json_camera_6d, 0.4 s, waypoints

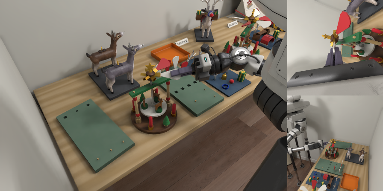R 109 -76 747, -97 22 13, 19 30 94, 3. Base. Camera 679, -4 -74 -67
{"arm": {"position": [0.109, -0.076, 0.747], "rotation": [-0.166, -0.929, 0.330, 0.190, 0.298, 0.935], "gripper": 0.003}, "base": [0.000, 0.000, 0.000]}

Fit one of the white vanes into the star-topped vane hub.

{"arm": {"position": [0.109, -0.074, 0.748], "rotation": [-0.145, -0.937, 0.318, 0.160, 0.295, 0.942], "gripper": 0.000}, "base": [0.000, 0.000, 0.000]}
